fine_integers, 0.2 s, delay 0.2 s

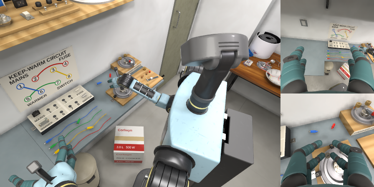R 531 -369 93, 56 -46 -69, -62 -79 2, 23, tips 19 -20 131, 19 20 131, -19 15 130, -19 -13 129. L 383 316 487, 81 -37 -46, -35 -93 12, 112, tips 19 66 131, 19 -66 131, -19 -66 131, -19 66 131. Base. Camera 124 412 976, 18 -64 -75, -93 -36 8
53116,-36896,9348,25146,-8606,10713,2342,1858,-1977,13079,1857,1986,13095,-1857,1496,13046,-1857,-1316,12942,38346,31603,48659,24384,-3532,14363,11170,1857,6612,13103,1857,-6616,13100,-1857,-6616,13100,-1857,6616,13100,0,0,0

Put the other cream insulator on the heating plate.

53204,-36985,9007,25161,-8610,10721,2357,1858,-1979,13076,1857,2006,13102,-1857,1159,12995,-1857,-974,12810,38371,31611,48644,24382,-3538,14374,11170,1857,6612,13103,1857,-6616,13100,-1857,-6616,13100,-1857,6616,13100,4,10,0
